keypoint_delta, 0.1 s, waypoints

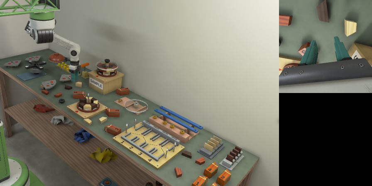R -407 1020 2028, 0 100 0, 27 1 96, 44. Base. Camera 1126, 5 48 88, 100 -10 0

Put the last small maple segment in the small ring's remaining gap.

R515510566501500500501500500 B501500500
